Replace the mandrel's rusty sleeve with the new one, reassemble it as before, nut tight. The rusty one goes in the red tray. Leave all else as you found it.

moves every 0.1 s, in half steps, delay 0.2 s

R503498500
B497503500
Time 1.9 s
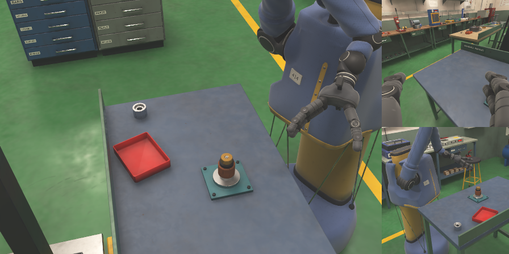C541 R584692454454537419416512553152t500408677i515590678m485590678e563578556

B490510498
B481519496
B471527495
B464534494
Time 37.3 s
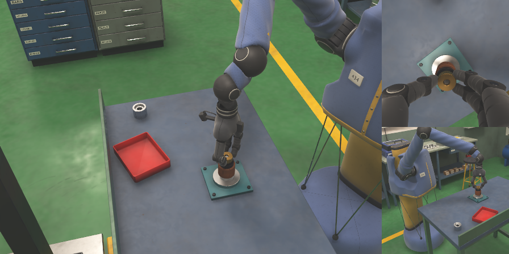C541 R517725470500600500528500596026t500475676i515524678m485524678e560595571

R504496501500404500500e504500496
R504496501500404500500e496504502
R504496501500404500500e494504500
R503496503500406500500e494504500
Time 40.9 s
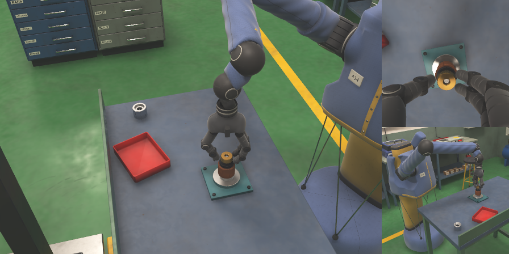C541 R517724471500600500598500479039t500469676i515530678m485531678e529622580

R501498501500528500500
hold
hold
R504498498i500498500m500499500e507494493
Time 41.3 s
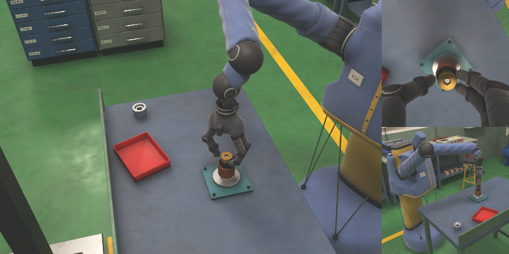C541 R517724471500600500587500451039t500469676i515530678m485531678e527624580

R504498498t500504500i500495500m500496500e511488494
hold
R503496500500498500500i500495500m500496500
Rt500499500i500495500m500496500
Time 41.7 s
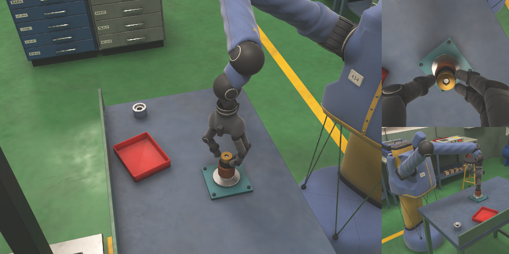C541 R517724471500600500587500451033t500471676i515526678m485528678e529622580

R503498500500496500500i500499500m500496500
R503498500500492500500m500496500
R503498500500484500500i500498499m500501500
R503498500500452500500t500511497i500490497m500493498
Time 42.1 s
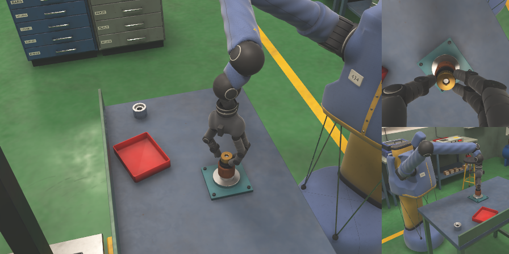C541 R517724471501600500589499455032t500470676i515526679m485525678e529622580

R501498499500418500500t500518495i500485495m500488496e518478492
R501496499500404500500t500519493i500483494m500486495
R504496498499402501500t500520492i500481493m500483494
R504496498499402501500t500522491i500478492m500481493e524476492
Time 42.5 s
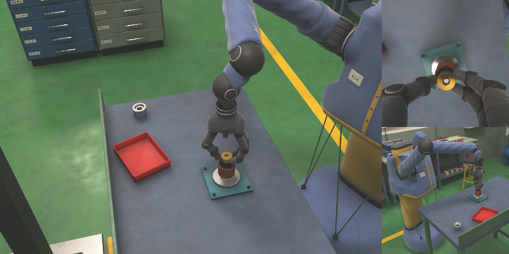C541 R517724471501600500600499506027t500474676i515524678m485523677e532618579

R501496499500402500500t500525489i500476491m500480492
R503496497500402500500t500526489i500475491m500479492
R504496498499400501500e529470492
R503496500499398501500
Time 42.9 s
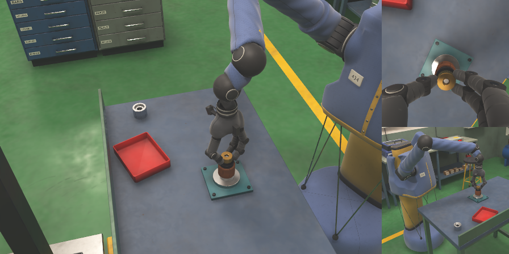C541 R517724471501600500569499572026t500475675i515524678m485523677e538612577

R503496500500398500500
R504494498500398500500
R504494498499396499500e534470490
R503492500499396499500
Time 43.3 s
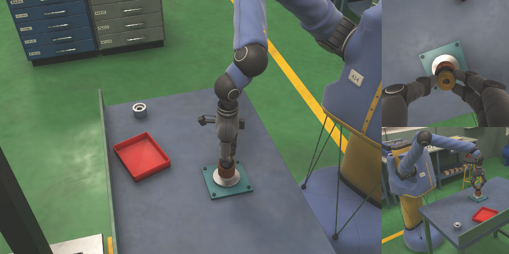C541 R518724471500600501499499600026t500475675i515524678m485523677e545605576

R503490500499398501500
R503488500499406501500
R503490500500442500500
R503496500500480500500
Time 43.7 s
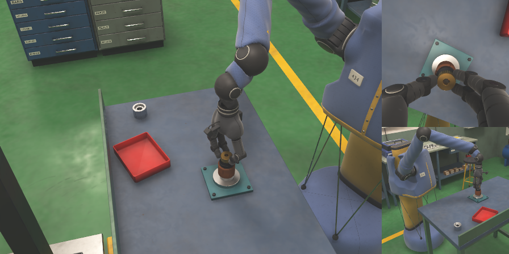C541 R518723471500600500430500571026t500474675i515524678m485523677e554598574

hold
R503496500
R503492500
R504478498500500500500e494506503
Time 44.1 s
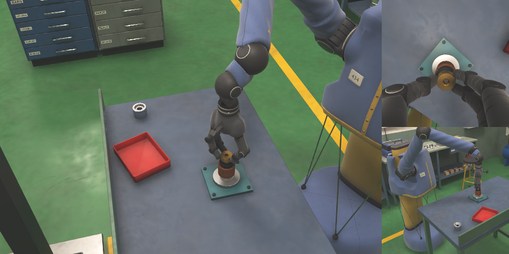C541 R518723471500600500424500564026t500474675i515524678m485523677e555597574

R503464497e488508508
R505454491e487508505
R511454483e487512493
R525474458i500474489m500483493e476534470
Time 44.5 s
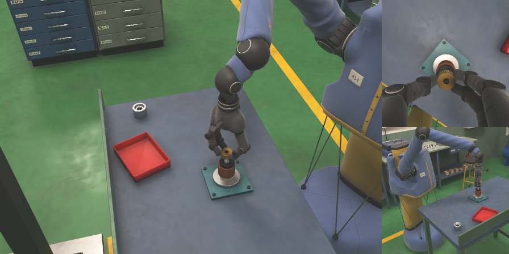C541 R518717470500600500423500564025t500474675i515524678m485520677e553598576

R538496432i500473489m500485495e467552445
R544512420i500471488m500489496e484546428
R545518419m500492497
R545526425
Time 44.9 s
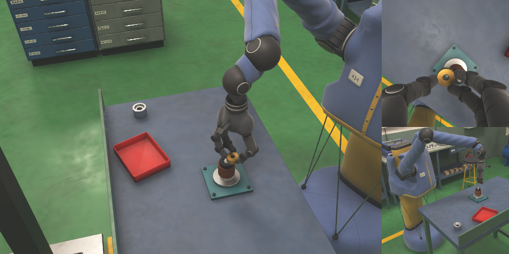C541 R525715457500600500424500564023t500475675i515526679m485515675e549605566

R541538432
R532560445
R524578459
R513588477
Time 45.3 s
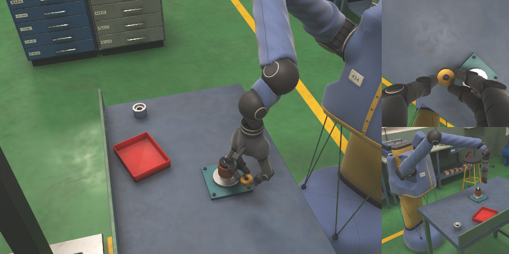C541 R533724443500600501424499565023t500475675i515526679m485515675e551612551

R508590491
R506574500i500470487m500492498
R504552501
R503532500
